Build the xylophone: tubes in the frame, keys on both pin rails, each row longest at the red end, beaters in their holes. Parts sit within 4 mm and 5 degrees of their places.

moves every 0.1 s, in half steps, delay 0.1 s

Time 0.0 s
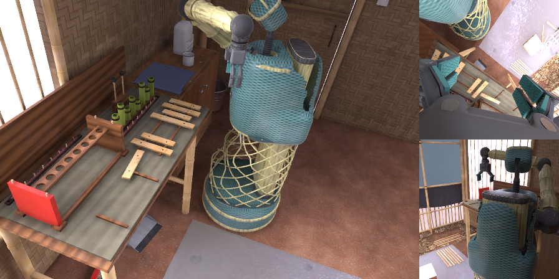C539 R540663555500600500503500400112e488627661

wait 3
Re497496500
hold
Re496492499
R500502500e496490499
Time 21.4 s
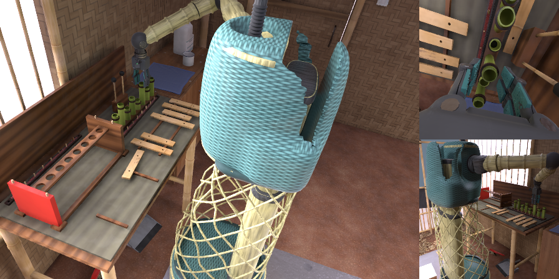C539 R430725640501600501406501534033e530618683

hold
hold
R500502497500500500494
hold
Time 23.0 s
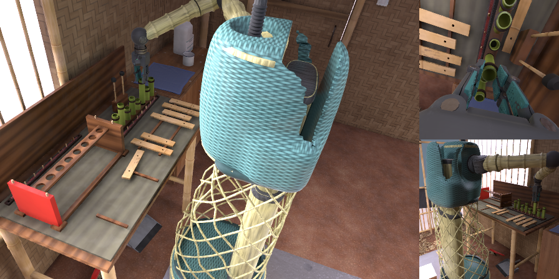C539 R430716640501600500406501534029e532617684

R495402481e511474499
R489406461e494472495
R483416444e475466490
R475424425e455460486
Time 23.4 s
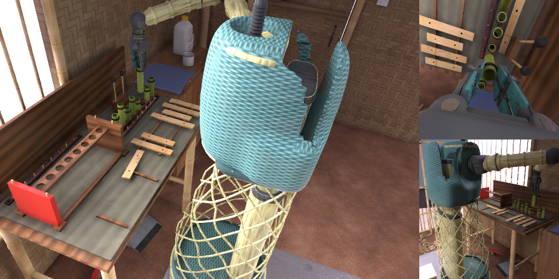C539 R428696634501600500406501534029e534611683

R471436410e443458481
R467446396e427456474
R465460389e418460469
R462470382e410462463
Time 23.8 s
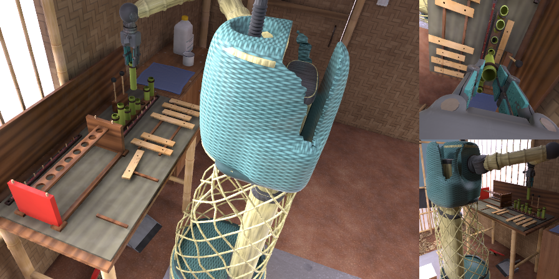C539 R421681612501600501406501534029e517600677

R461478381e406464458
R462484379e404466451
R462486379e406470448
R462490379
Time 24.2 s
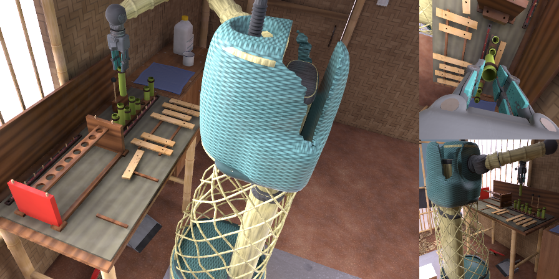C539 R414677589501600501406501534029e501595670

R461492381
R460490383
R461490381
R462490379e418482423
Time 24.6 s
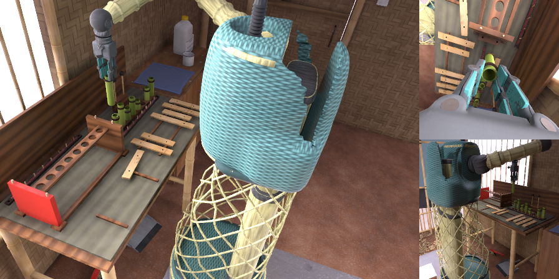C539 R404674560502600501406501534029e476588651

R462490379e420488420
R462490382e425488417
R462490382
R462492382
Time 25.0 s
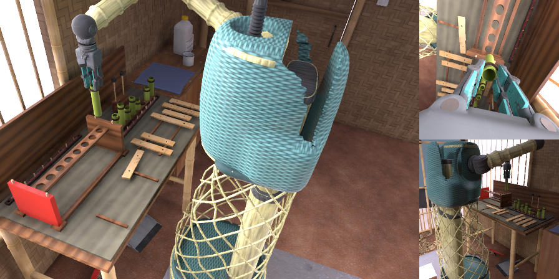C539 R396672535501600501406501534029e458585632

R462490382
R462490382
R462490382
R462490382
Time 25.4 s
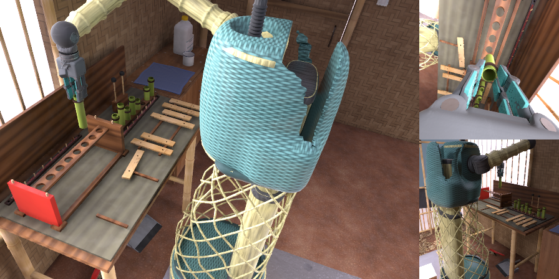C539 R388669509502600501406501534029e445584609

R461490384
R462490382e460508395
R461490381499500504500
R460492383
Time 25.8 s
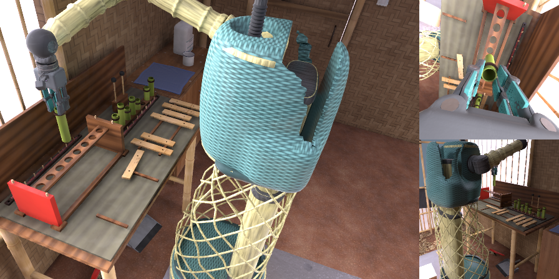C539 R380667487501600501406501534029e438585592

R460496383
R461506384
R463518388
R468536407
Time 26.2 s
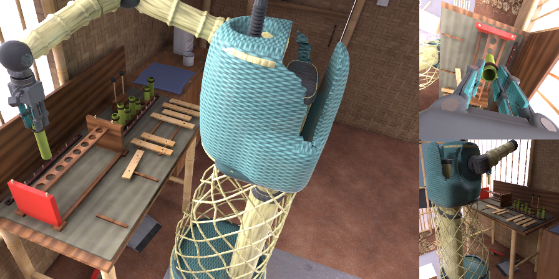C539 R372667461501600501406500534029e431589566

R476552430
R485560463
R493558487
R496544502
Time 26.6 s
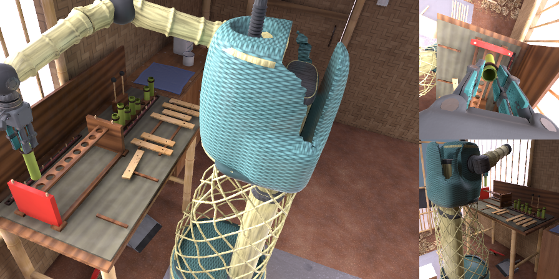C539 R368679448500600501406499534029e428599548

R498528503
hold
R502504501
hold
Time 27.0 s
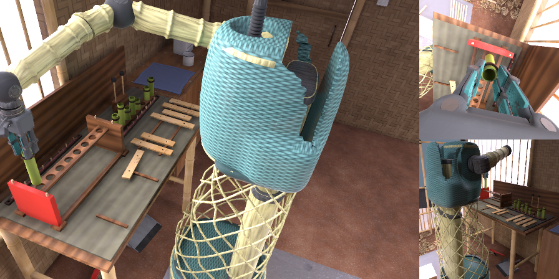C539 R367682448499600501406499534029e428601548

hold
R499502502
hold
R499502502
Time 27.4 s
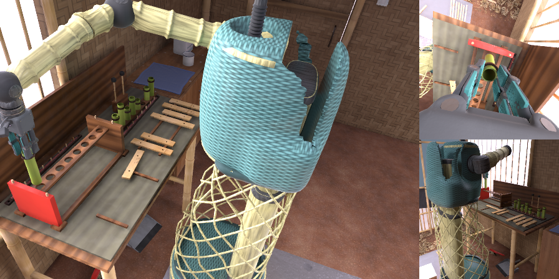C539 R367682448499600501406499534029e428601549

hold
hold
hold
R502512501
R503522502
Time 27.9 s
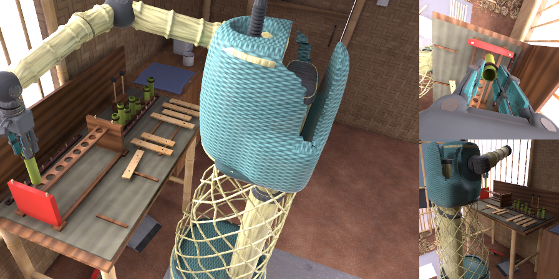C539 R367683448499600501406499534029e428601549

R505528504
R504530505
R505528504
R502522501
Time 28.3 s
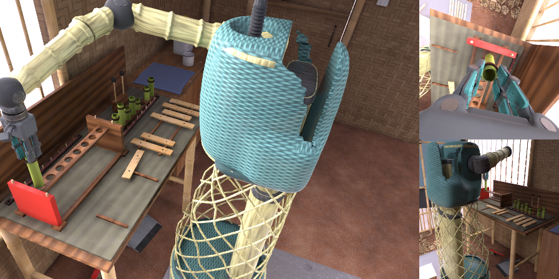C539 R368689449499600501406499534029e427604550

R500522500
R500526500
R500542500500500497500
R497556500
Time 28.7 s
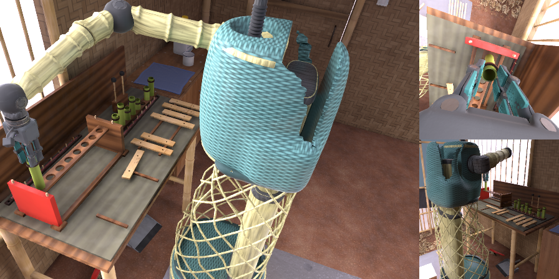C539 R368695449500600501406500534029e427608549

R497568500
R498568499
R501568498
R503566500
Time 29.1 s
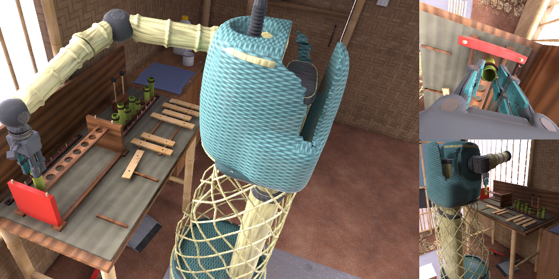C539 R368707449501600501406501534029e426614548

R502564501500500500500
R499558502
R500542500
R502524501
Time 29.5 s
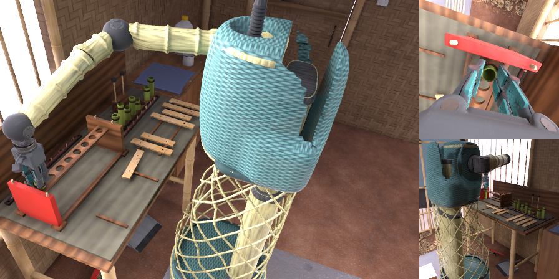C539 R368720449501600501406501534029e425622546

R502512501
hold
hold
R500504500500500500513
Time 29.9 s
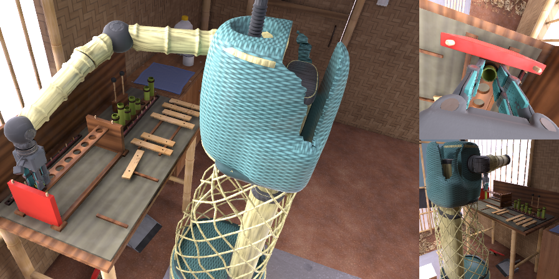C539 R368722450501600501406501534029e425624546

hold
hold
hold
R501494498
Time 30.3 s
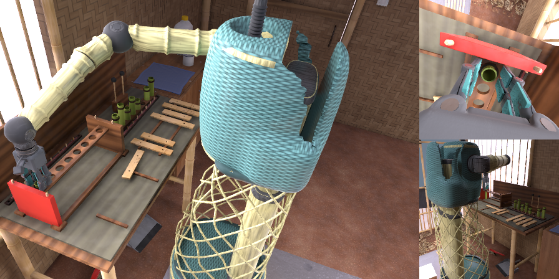C539 R368722450501600501406501534042e425624546

R503480500
R502462501
R502442504
R505438519
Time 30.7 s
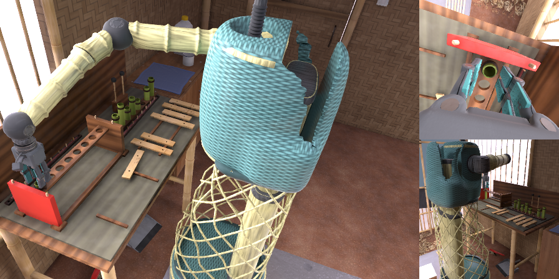C539 R368716450501600501406500534042e425621547

R513450543
R522466573e504450576
R532484603e509452603
R536496619501500498505
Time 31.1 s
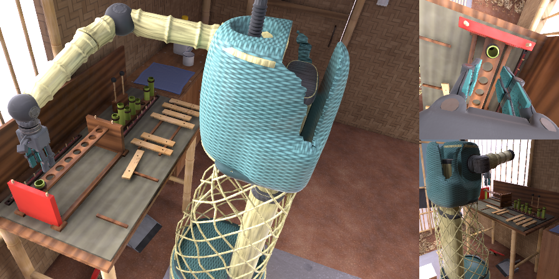C539 R372706461500600501406500534042e426612557

R538504623
R537504622
R540506622
R538504623
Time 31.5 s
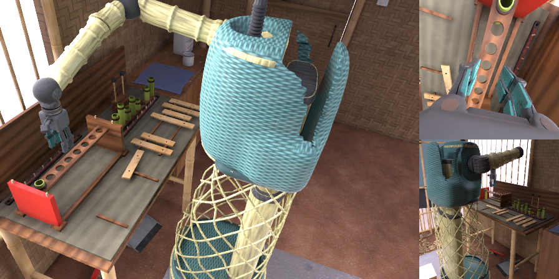C539 R380706487501600501406500534047e430605582

R539504626
R539504626
R539504626
R538504623
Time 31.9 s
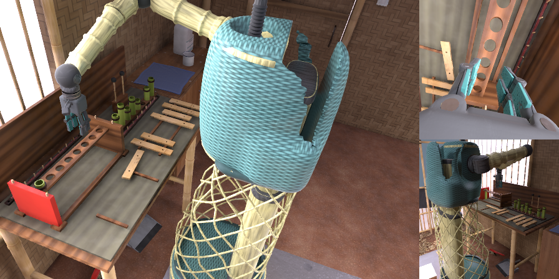C539 R388706514501600501406500534047e438601607

R538504623
R538504623
R538504621500500500500
R538504621
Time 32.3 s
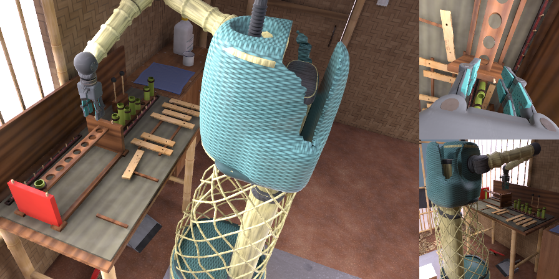C539 R396707540501600501406500534047e451598629

R537504622e581500591
R537504622
R537508622
R536516614
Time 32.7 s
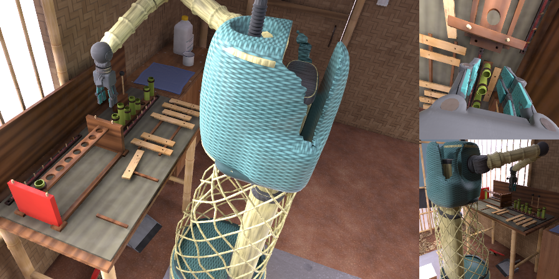C539 R404707567501600500406500534047e469598649

R533528601
R524536577
R515546552
R508544529
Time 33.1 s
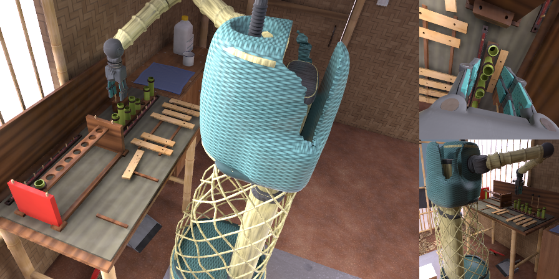C539 R411713587501600500406501534047e484601662

R503534512e502516504
R500518500e500512503
Re500502500
hold
